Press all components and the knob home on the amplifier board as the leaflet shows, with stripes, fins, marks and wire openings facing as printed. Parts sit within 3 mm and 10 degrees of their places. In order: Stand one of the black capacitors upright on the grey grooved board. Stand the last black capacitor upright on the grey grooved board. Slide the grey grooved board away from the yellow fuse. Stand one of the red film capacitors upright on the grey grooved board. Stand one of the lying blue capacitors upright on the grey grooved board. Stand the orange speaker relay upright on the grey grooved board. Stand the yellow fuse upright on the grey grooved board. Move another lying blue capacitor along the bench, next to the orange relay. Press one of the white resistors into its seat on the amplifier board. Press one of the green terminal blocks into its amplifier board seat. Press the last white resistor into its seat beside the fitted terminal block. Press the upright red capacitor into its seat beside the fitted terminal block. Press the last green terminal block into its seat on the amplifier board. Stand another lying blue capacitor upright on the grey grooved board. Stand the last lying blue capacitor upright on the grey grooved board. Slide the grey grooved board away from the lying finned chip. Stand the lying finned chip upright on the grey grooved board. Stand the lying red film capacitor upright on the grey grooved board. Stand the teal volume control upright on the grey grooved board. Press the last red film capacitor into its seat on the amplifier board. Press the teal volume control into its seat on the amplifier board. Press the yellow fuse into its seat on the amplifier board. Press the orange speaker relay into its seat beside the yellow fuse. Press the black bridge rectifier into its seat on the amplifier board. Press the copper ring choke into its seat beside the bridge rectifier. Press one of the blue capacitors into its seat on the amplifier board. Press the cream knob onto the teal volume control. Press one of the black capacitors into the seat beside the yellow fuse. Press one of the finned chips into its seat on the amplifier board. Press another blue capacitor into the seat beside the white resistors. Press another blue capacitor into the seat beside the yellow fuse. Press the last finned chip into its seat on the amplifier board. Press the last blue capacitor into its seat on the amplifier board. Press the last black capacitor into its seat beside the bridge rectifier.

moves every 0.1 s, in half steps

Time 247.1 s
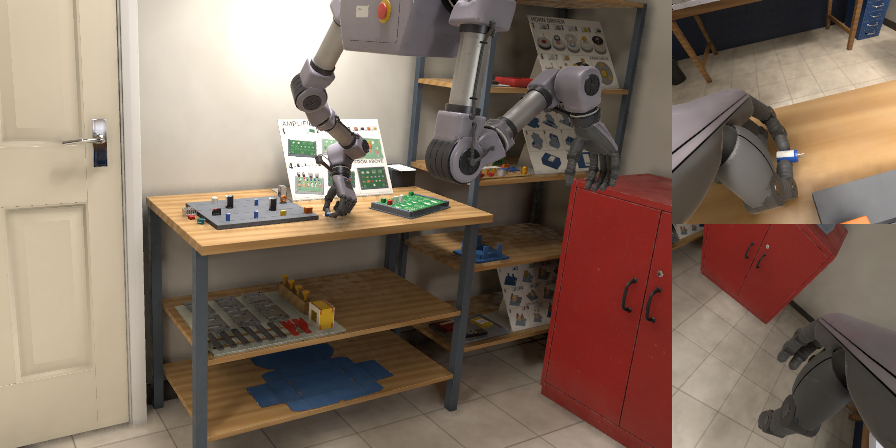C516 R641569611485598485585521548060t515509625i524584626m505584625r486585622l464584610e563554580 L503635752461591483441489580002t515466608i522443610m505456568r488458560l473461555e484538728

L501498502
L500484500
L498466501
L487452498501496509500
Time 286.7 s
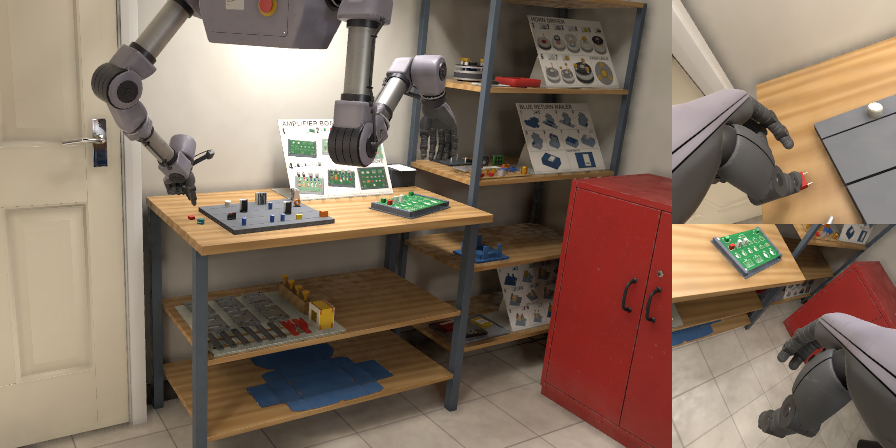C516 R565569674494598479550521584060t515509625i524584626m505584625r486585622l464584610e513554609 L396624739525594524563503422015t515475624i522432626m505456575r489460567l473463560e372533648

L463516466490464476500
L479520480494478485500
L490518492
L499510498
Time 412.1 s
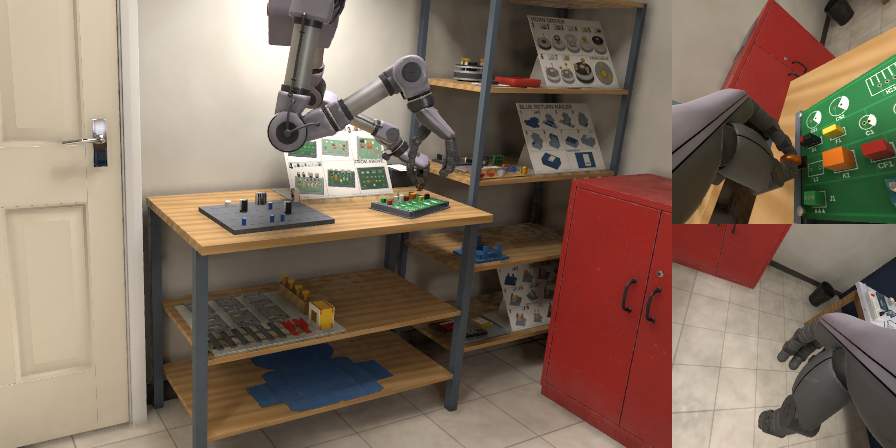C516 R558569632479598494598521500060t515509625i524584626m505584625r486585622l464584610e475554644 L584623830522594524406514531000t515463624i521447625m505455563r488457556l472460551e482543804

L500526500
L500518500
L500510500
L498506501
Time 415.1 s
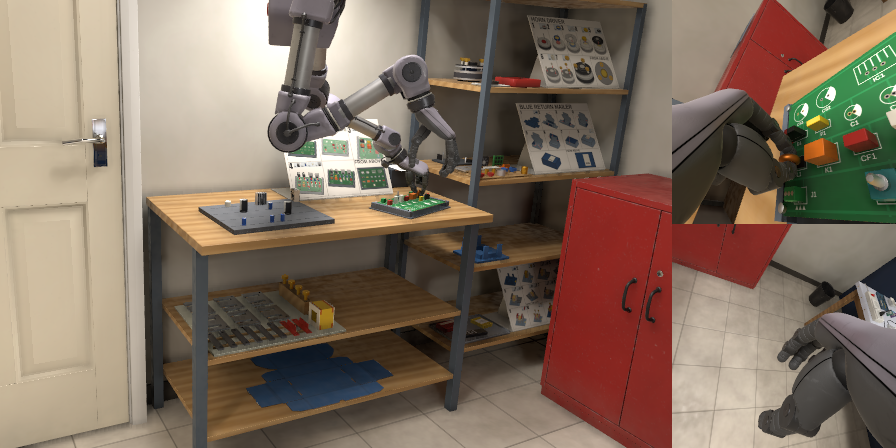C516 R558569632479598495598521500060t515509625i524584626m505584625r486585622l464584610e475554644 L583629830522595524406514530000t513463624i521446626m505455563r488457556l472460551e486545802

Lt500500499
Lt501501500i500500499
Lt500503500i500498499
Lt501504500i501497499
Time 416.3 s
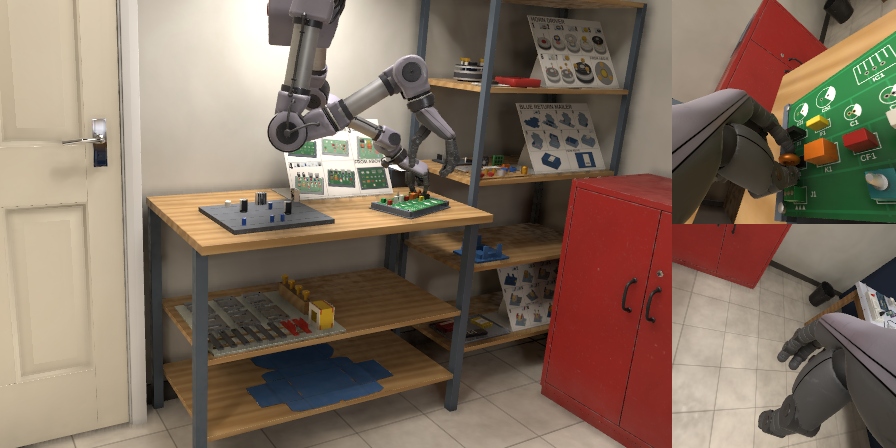C516 R558569632479598495598521500060t515509625i524584626m505584625r486585622l464584610e475554644 L583629830522595524406514530005t514468624i522439625m505457573r489460565l473462558e486545802

L500492500r500500501
L500484500
L500472500
L500462500
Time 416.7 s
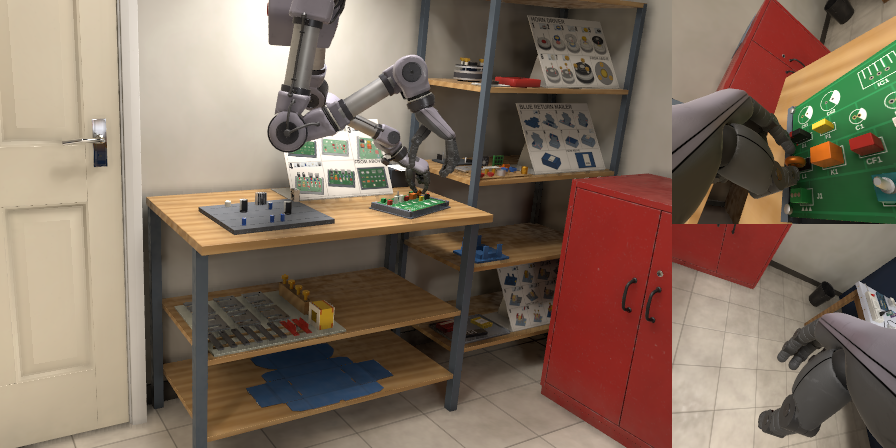C516 R558569632479598495598521500060t515509625i524584626m505584625r486585622l464584610e475554644 L584626830522595524406514530005t514468624i522439625m505457574r489460566l473462559e484544803

L500448500
L500442500
L500462500
L500484500
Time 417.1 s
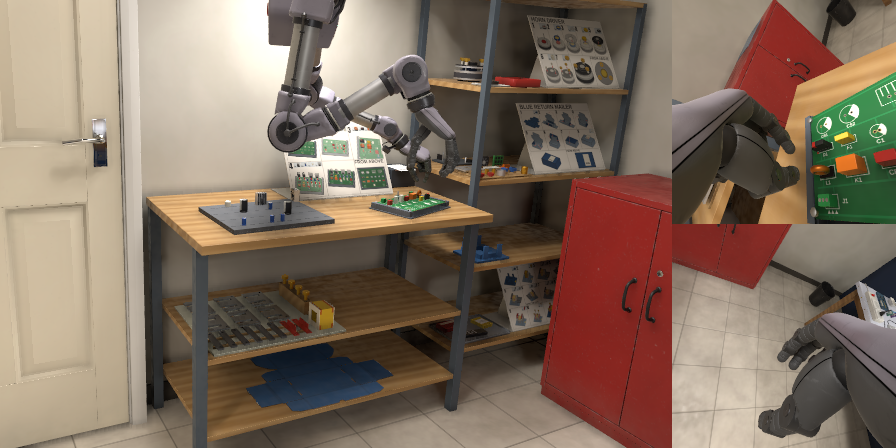C516 R558569632479598495598521500060t515509625i524584626m505584625r486585622l464584610e475554644 L583616830522595524406514530005t514468624i522439625m505457574r489460566l473462559e479541807

hold
hold
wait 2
L499500503
hold
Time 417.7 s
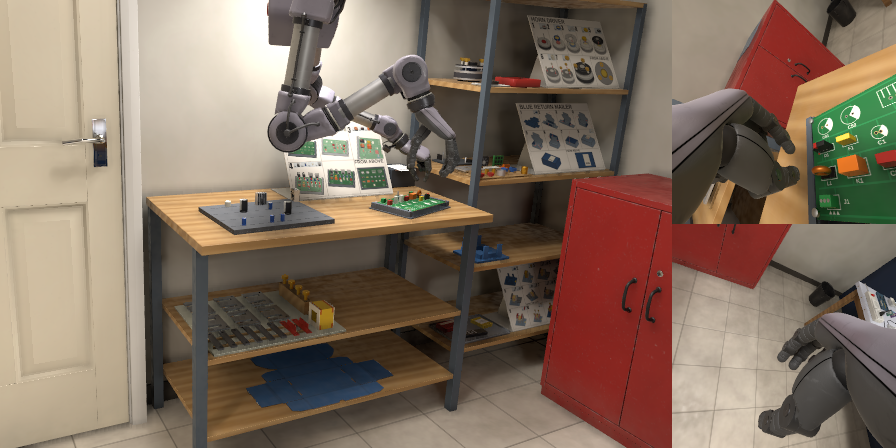C516 R558569632479598495598521500060t515509625i524584626m505584625r486585622l464584610e475554644 L583615830522595524406514530005t514468624i522439625m505457574r489460566l473462559e479541807

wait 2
Li500499500
Lt500505501i501493502m500500505
Lt500518503i502479503m500495523
Lt500533501i503467501m500472544
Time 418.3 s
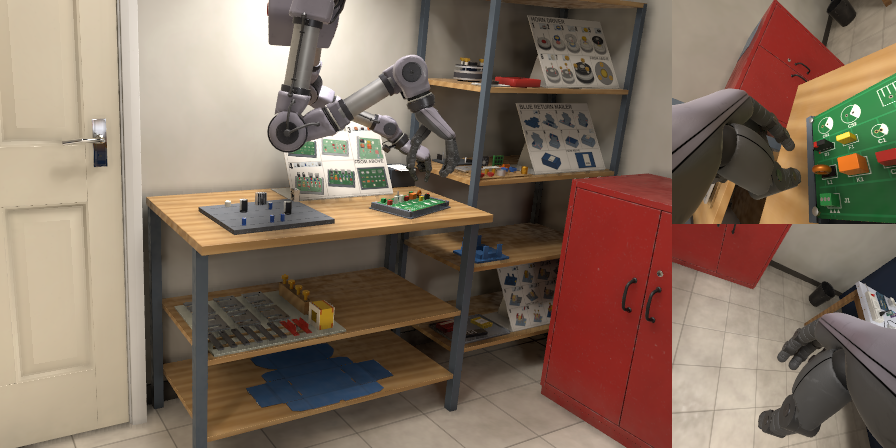C516 R558569632479598495598521500060t515509625i524584626m505584625r486585622l464584610e475554644 L583615830522595524406514530016t514474626i522430628m505457582r489460566l473462559e479541807

Lt501537498i503468498m500448543
Lt501527496i502476496m500445525
Lm500466506
Lm500484500
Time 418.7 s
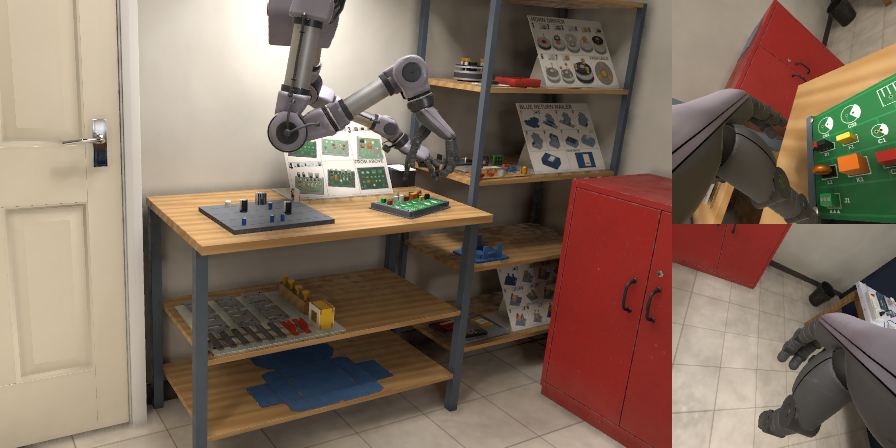C516 R558569632479598495598521500060t515509625i524584626m505584625r486585622l464584610e475554644 L583615830522595524406514530096t515511624i526396625m505400625r489460566l473462559e479541807

hold
Lt500497501i500501500m500501500
L500492500500502500500t500492501i500504501m500506500
L497478499501502502500t500489501i499507500m500510500
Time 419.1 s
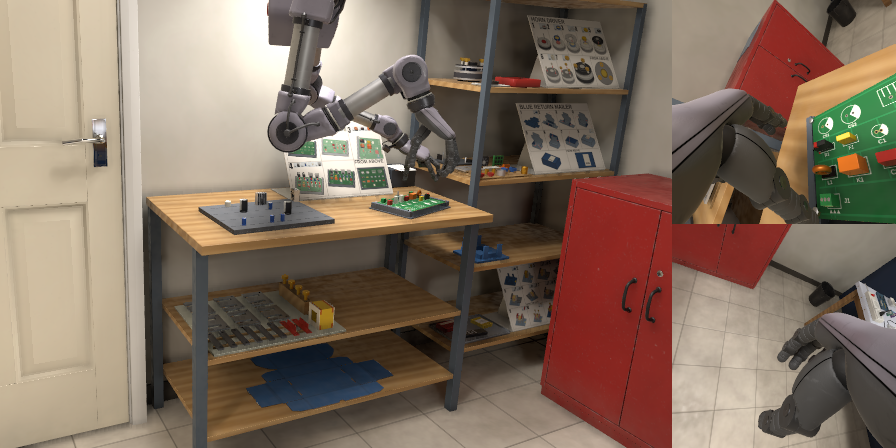C516 R558569632479598495598521500060t515509625i524584626m505584625r486585622l464584610e475554644 L583615830522595524406514530095t515508624i525400626m505398625r489460566l473462559e479540808

L474472492506514510500t500489500i499507499m500510500
L440480482512532523500t500490500i499507499m500511500
L410494470515552533500t500490500i499507499m500511500
L393508457514564538500t500489500i499508500m500511500
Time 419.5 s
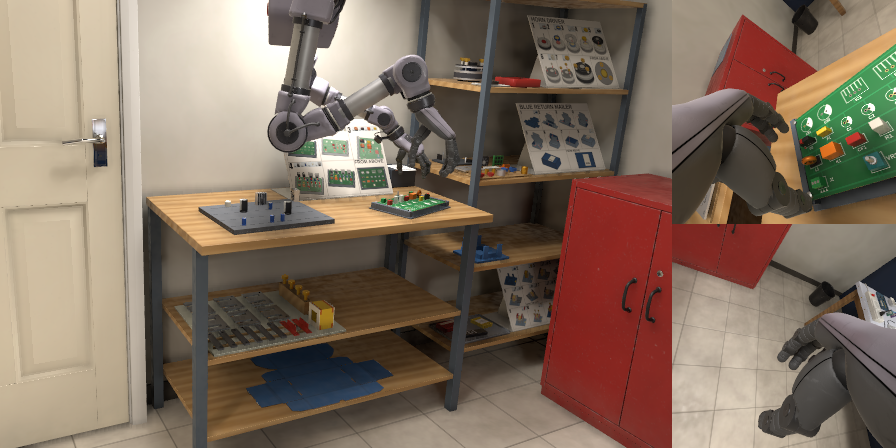C516 R558569632479598495598521500060t515509625i524584626m505584625r486585622l464584610e475554644 L572611827514595527414498550070t515495624i525409625m505411625r489460566l473462559e472533815

L395510453508566537500t500489500i499510500m500511500
L408506455502560531500t500489500i499510500m500511500
L437502468499542522500t500490500i499511500m500511500
L469502483497520511500t500491500i499511500m500511500
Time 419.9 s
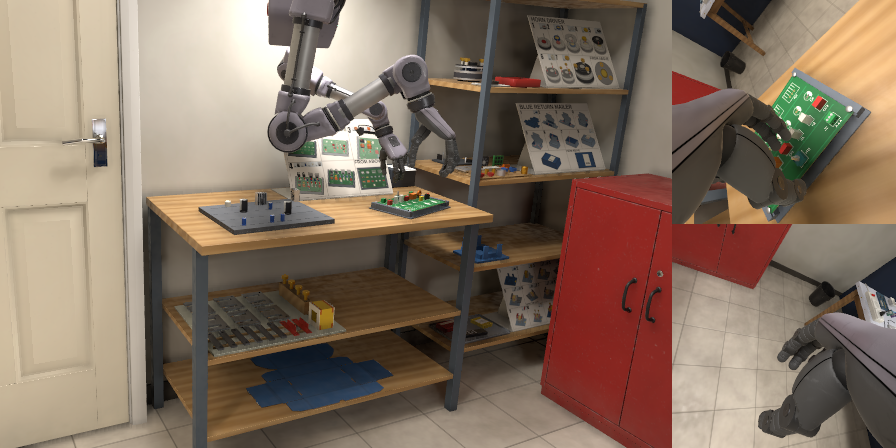C516 R558569632479598495598521500060t515509625i524584626m505584625r486585622l464584610e475554644 L554612818505596528442480579043t515481624i523422625m505426625r489460566l473462559e467526821

L492500495498506504500t500491500i499511500m500510500
Lt500492500i499510500m500505500
Lt500497500i500505500m500503500
Li500501500 B500500501
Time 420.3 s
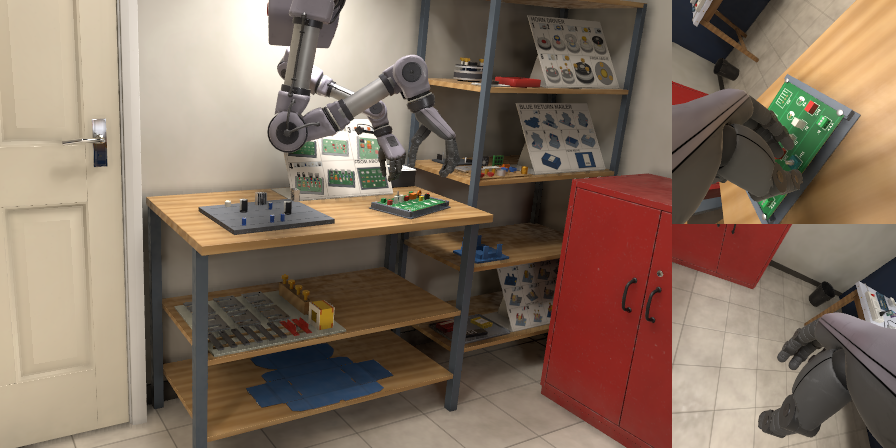C516 R558569632479598495598521500060t515509625i524584626m505584625r486585622l464584610e475554644 L553612817504596527445480581023t515472625i522434625m505434625r489460566l473462559e467525822

Lt500494498i500503499m500505499r500500499l500500499 B500498507
Lt500499500i500502500m500501500r500499500l500500501 B501495517
Lt500496499i500502499m500502499r500500499l500500501 B501492530
Lt500491498i500504499m500503499r500500498l500500498 B502489541
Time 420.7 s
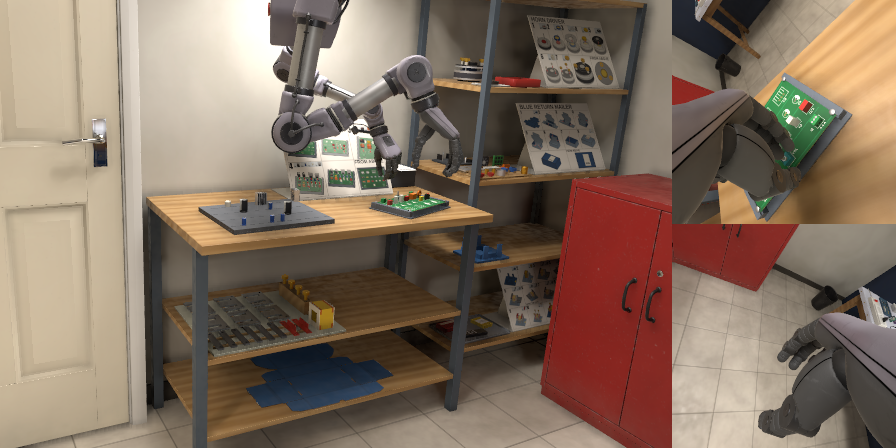C516 R562569634479598494598521504060t515509625i524584626m505584625r486585622l464584610e478554642 L548612819503596527441480578018t515470624i522436625m505437625r489460566l473462560e462525819

Lt500501500i500500501m500499500r500501500l500500499 B502486551
Li500499501r500500501l500500501 B503484560
Lm500497501l500500501 B503482568
Li500499500 B504480575
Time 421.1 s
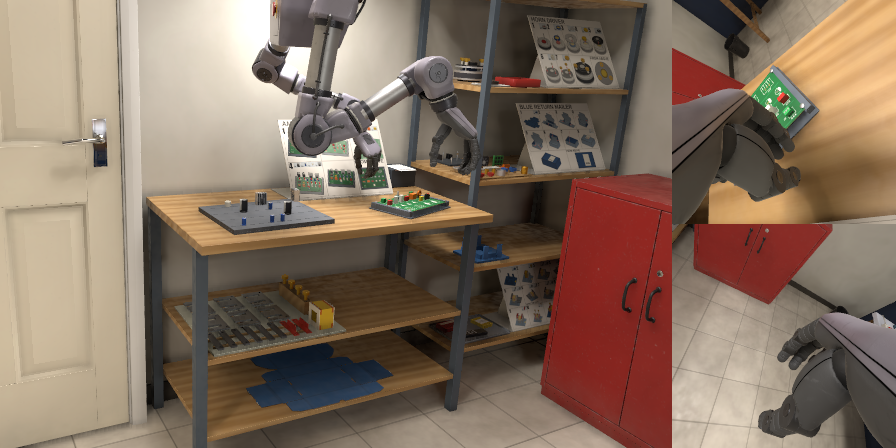C516 R574569642481598490596521521060t515509625i524584626m505584625r486585622l464584610e490554636 L529612822498596527429480567019t515470624i522436625m505436625r489460566l473462560e444525808

B504480578
B504479581
B504479580
B504478581
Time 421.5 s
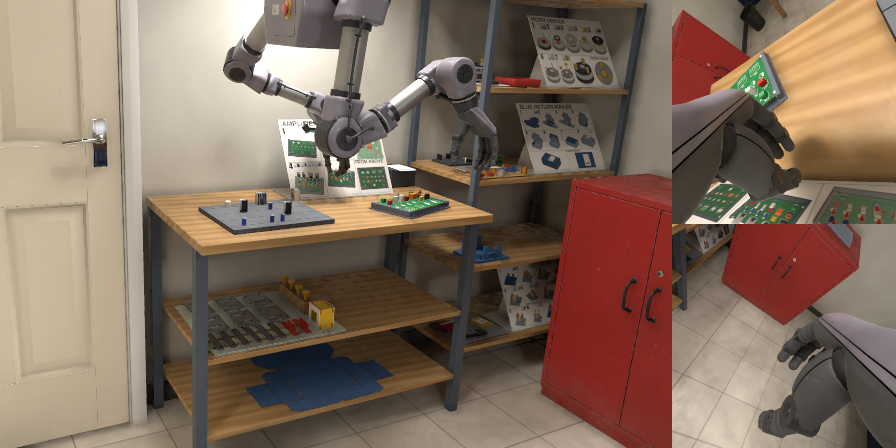C516 R587569657483598486588521542060t515509625i524584626m505584625r486585622l464584610e507554632 L502612822492596525415480549020t515471624i522436625m505436625r489460566l473462559e423525789

B504479578
B504481572
B504483565
L500500500 B503485558
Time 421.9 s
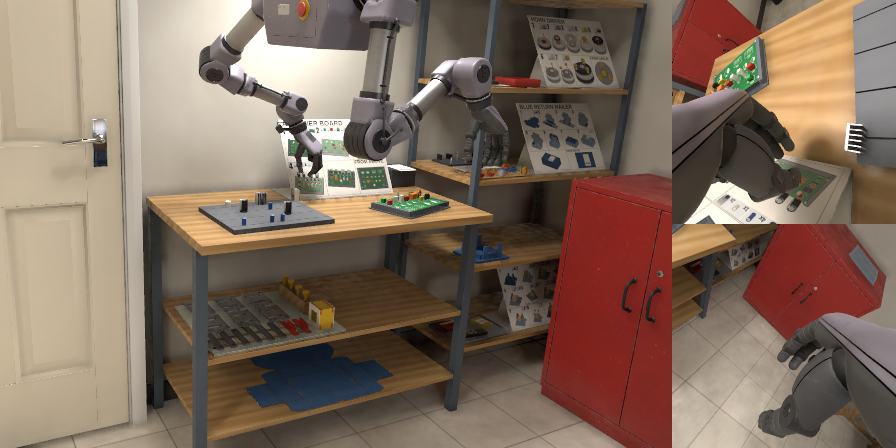C516 R597569673487598483577521560060t515509625i524584626m505584625r486585622l464584610e524554631 L479612815487596523407480530020t515471624i522436625m505436625r489460566l473462559e409525766

B502487548
B501490538
B501493526
B501496515
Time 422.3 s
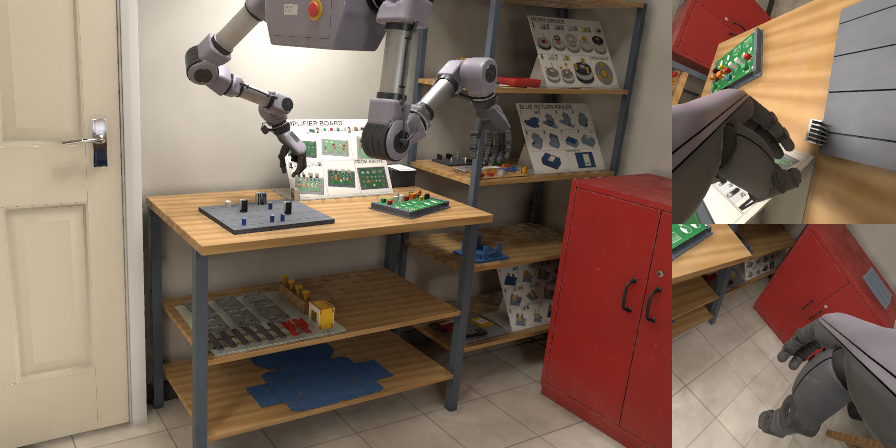C516 R601569682489598481570521568060t515509625i524584626m505584625r486585622l464584610e533554632 L467612810484596522404480519020t515471624i522436625m505436625r489460566l473462559e403525753

hold
hold
hold
hold
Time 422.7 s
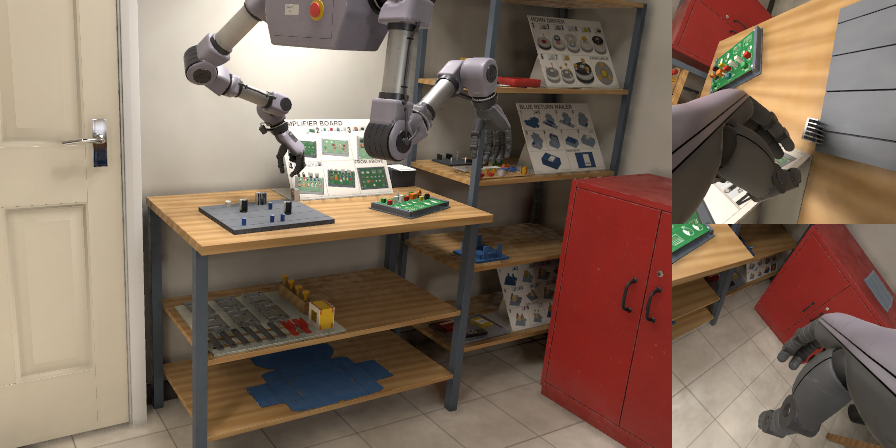C516 R601569683489598481569521569060t515509625i524584626m505584625r486585622l464584610e534554632 L466612810484596522404480518020t515471624i522436625m505436625r489460566l473462559e402525752

hold
L487510463491522505500
L475522419485548509500
L466524381475572505500
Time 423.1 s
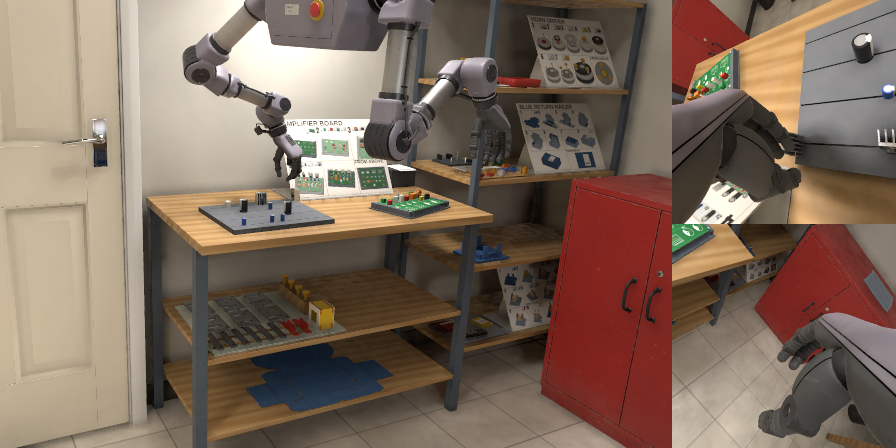C516 R601569683489598481569521569060t515509625i524584626m505584625r486585622l464584610e534554632 L463615799485597518411478540020t515471624i522436625m505436625r489460566l473462559e402525751

L465520363469584500500
L470514367466584490500
L476512382467574484500
L484512423477548488500
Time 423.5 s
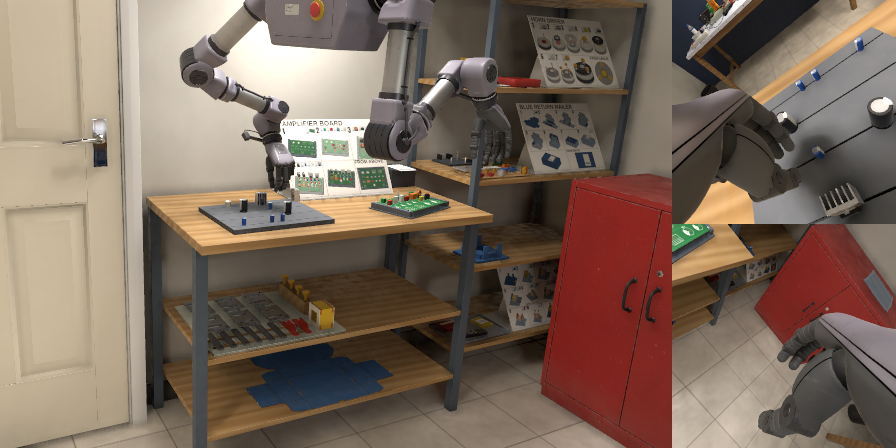C516 R601569683489598481569521569060t515509625i524584626m505584625r486585622l464584610e534554632 L458618772498600503446497584020t515471624i522436625m505436625r489460566l473462559e401526745

L495514468490520494500
L500510493496506498500
hold
hold
hold
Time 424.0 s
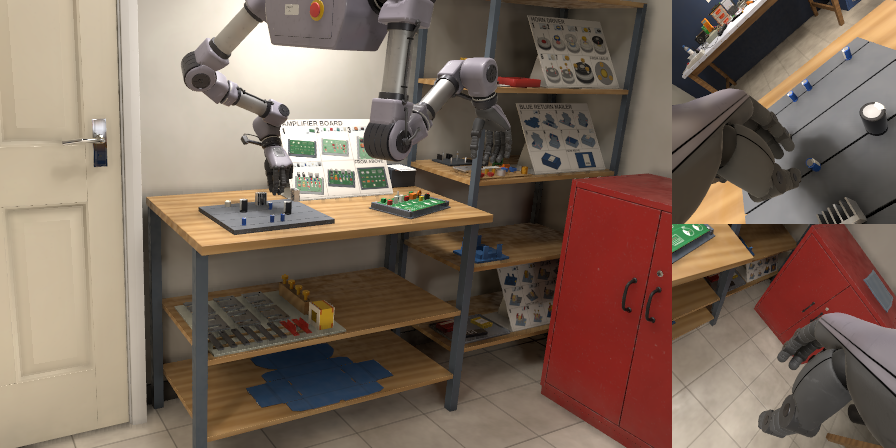C516 R601569683489598481569521569060t515509625i524584626m505584625r486585622l464584610e534554632 L458620770500600500450500586020t515471624i522436625m505436625r489460566l473462559e403529743

L492522495498500501500
L483542491497502499500
L484544489
L490532494500502500500
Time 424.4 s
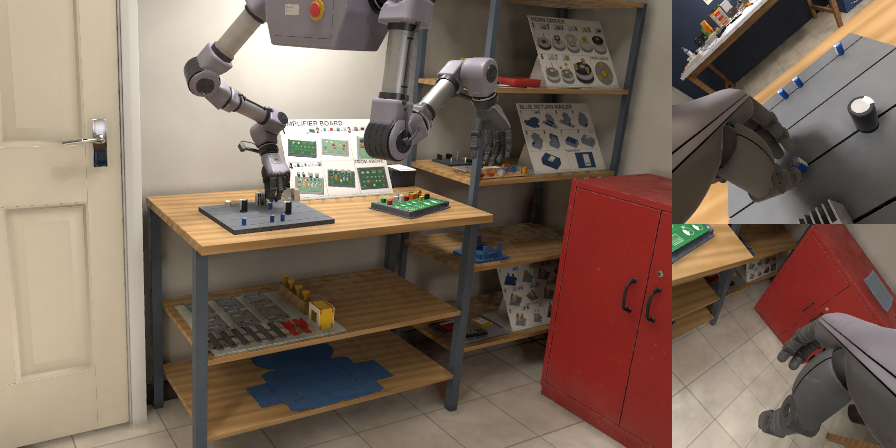C516 R601569683489598481569521569060t515509625i524584626m505584625r486585622l464584610e534554632 L456626769500600499450501587020t515471624i522436625m505436625r489460566l473462559e406533740

L495524499
L499520498
L499512498
hold
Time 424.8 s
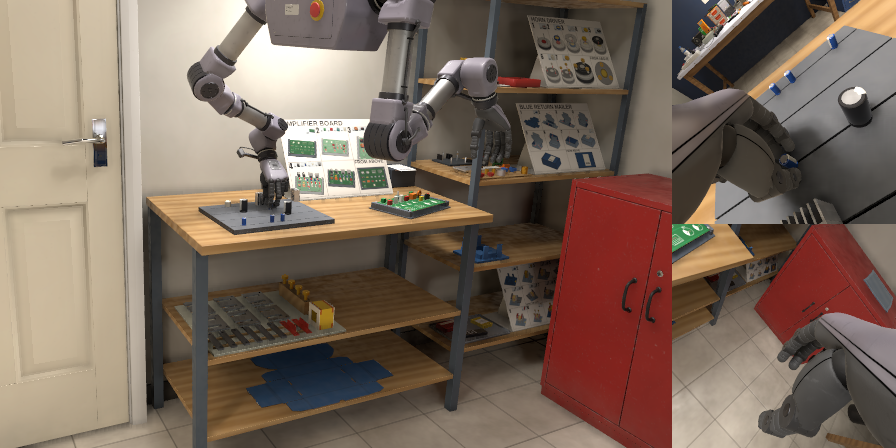C516 R601569683489598481569521569060t515509625i524584626m505584625r486585622l464584610e534554632 L455630768500600499451501587020t515471624i522436625m505436625r489460566l473462559e409535739

hold
L501500502t500499501i500502500m500502500
Lt500496501i499505500m500505500
Li499506500
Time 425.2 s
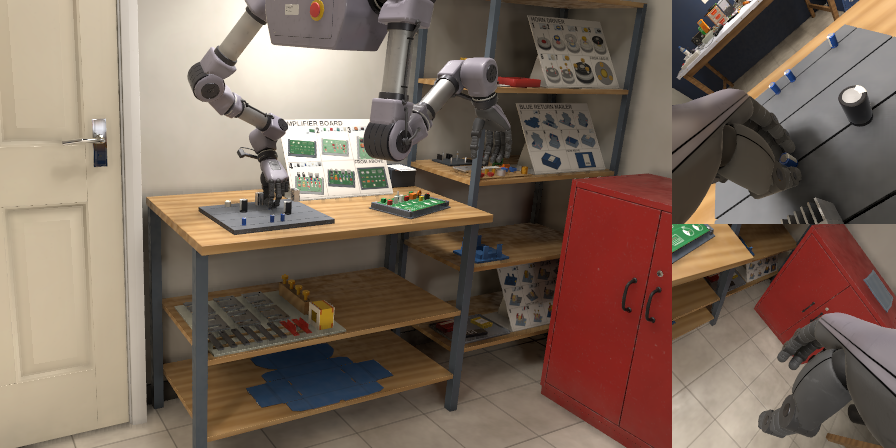C516 R601569683489598481569521569060t515509625i524584626m505584625r486585622l464584610e534554632 L455631768500600499451501587015t515469625i522439626m505439625r489460566l473462559e409536739

Lt500494500i499506500m500505500
Lt500494500i499506500m500505500
Lt500494500i499506500m500505500
Lt500497499i500502499m500501499
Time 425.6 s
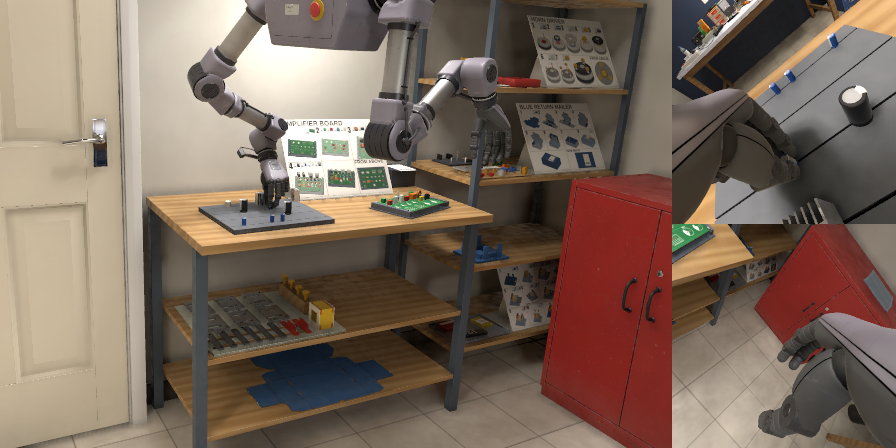C516 R601569683489598481569521569060t515509625i524584626m505584625r486585622l464584610e534554632 L455631768500600499451501587006t515465626i521444626m505443626r489460566l473462559e409536739

Lt501491497i500505498m500503498r500500499l500500499
Lt501484493i499507496m500506496r500500497l500500497
Lt502480492i499510496m500509496
Lt502482493r500500497l500500498
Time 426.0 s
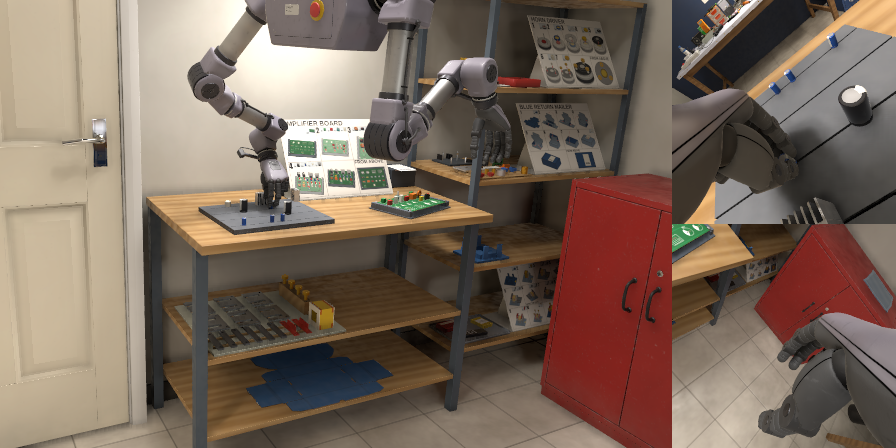C516 R601569683489598481569521569060t515509625i524584626m505584625r486585622l464584610e534554632 L455631768500600499451501587004t515462624i521444625m505443625r489460563l473462556e409536739

Lm500509496r500500497l500500498
Ll500500498
Lr500500497l500500498
hold
Lr500499497l500499498
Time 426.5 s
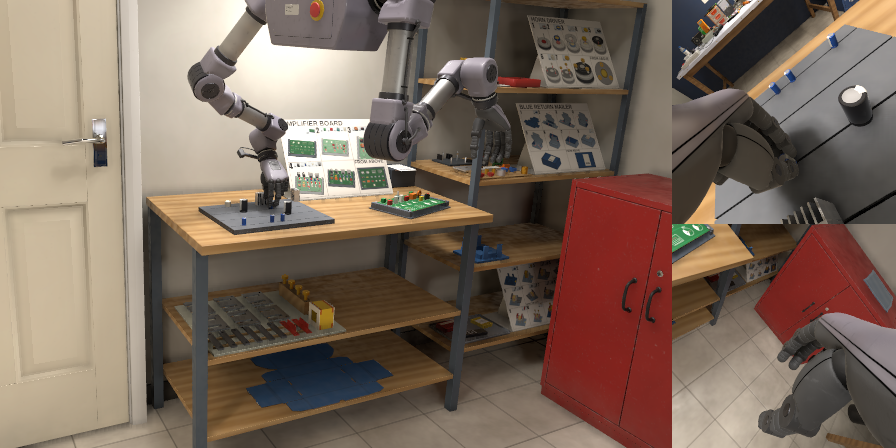C516 R601569683489598481569521569060t515509625i524584626m505584625r486585622l464584610e534554632 L455631768500600499451501587004t515462624i521445625m505443625r489460560l473462554e409536739

L500494500
L500486500
L498476501r500499498l500499498
L500472500
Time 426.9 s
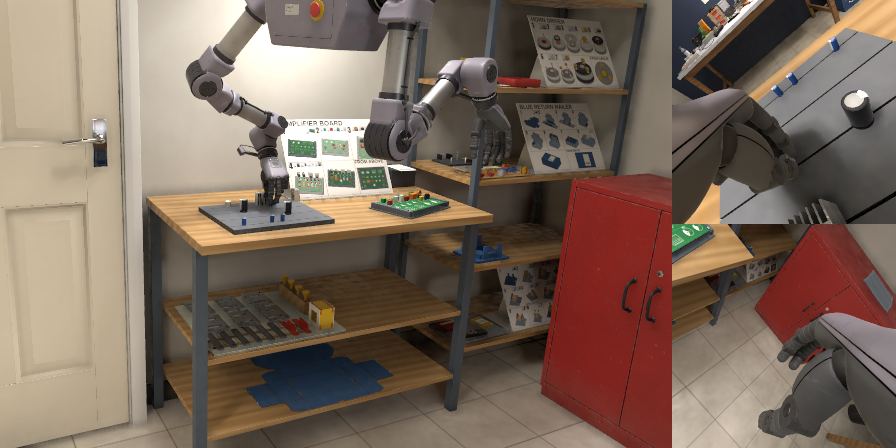C516 R601569683489598481569521569060t515509625i524584626m505584625r486585622l464584610e534554632 L455628769500600499451501587004t515462624i521445625m505443625r488459557l473461552e407534740

L500466500
L503464501
L513464513502496499500
L531468528504490500500
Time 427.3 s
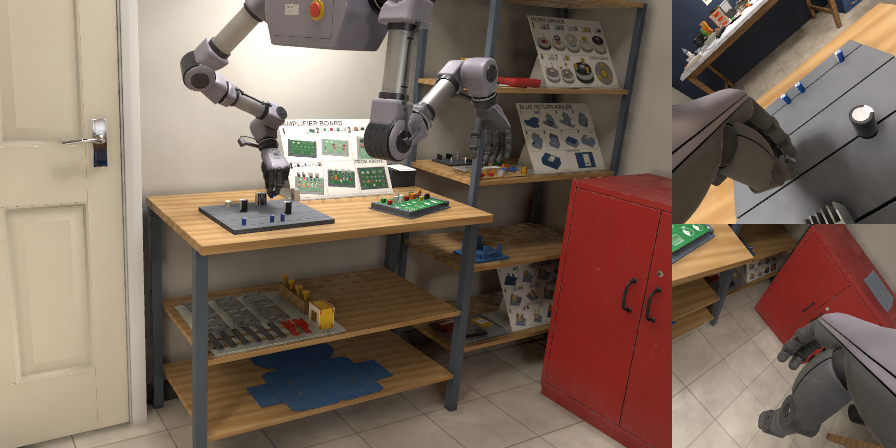C516 R601569683489598481569521569060t515509625i524584626m505584625r486585622l464584610e534554632 L456621770500600500450500587004t515462624i521445625m505443625r488458556l472461551e402528743

L555486542506482499500
L577504552506478499500
L604516557506476499500
L625516558504474500500
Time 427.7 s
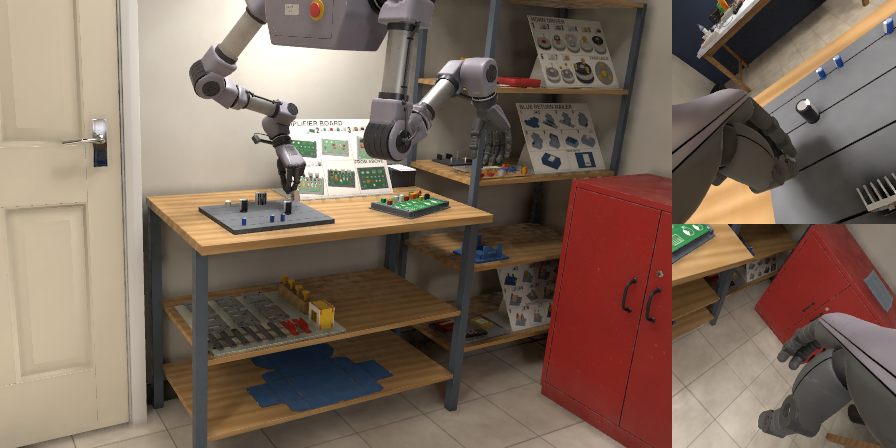C516 R601569683489598481569521569060t515509625i524584626m505584625r486585622l464584610e534554632 L471620780500600504438497578004t515462624i521445625m505443625r488458556l472461551e411536744

L643512552503474498500
L647508540501480497500
L654504532498484497500
L653496523496486498500
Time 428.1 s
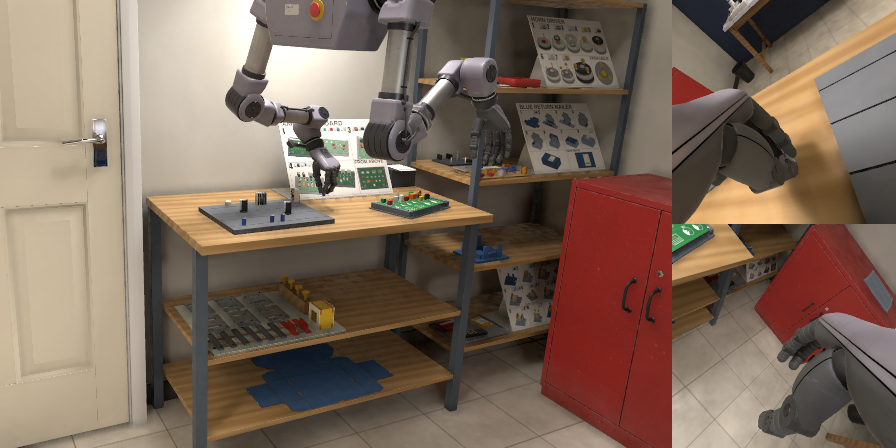C516 R601569683489598481569521569060t515509625i524584626m505584625r486585622l464584610e534554633 L501622790501600504427499568004t515462624i521445625m505443625r488458556l472461551e440550745

L655488515496490498500
L653484507496494498500
L652478501496498498500
L644472496496498498500
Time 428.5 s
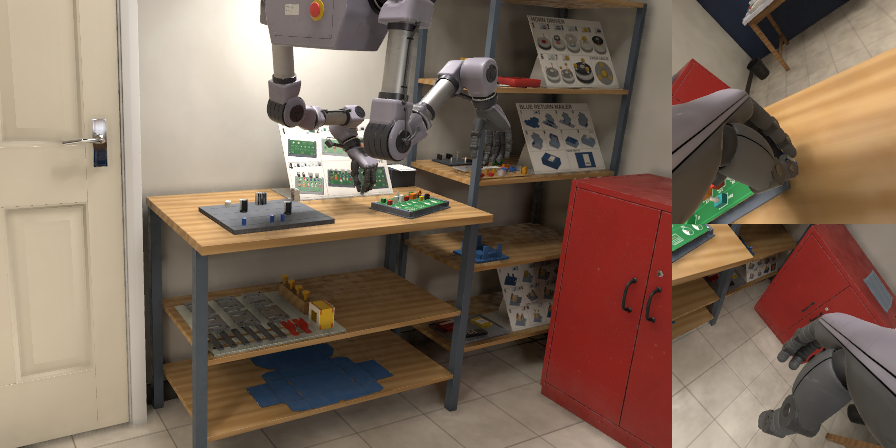C516 R601569683489598481569521569060t515509625i524584626m505584625r486585622l464584610e534554633 L533619792503600500423502564004t515462624i521445625m505443625r488458556l472461551e470552747

L629470493496500498500
L604474491499502498500
L578486491
L558500491500502500500
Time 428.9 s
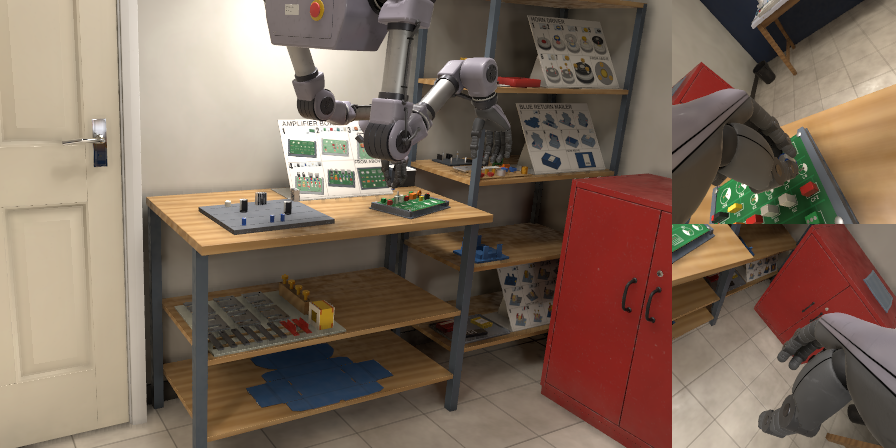C516 R601569683489598481569521569060t515509625i524584626m505584625r486585622l464584610e534554633 L555614791504600498424504564004t515462624i521445625m505443625r488458556l472461551e490548749

L532510495
L512514500
L498512501
hold
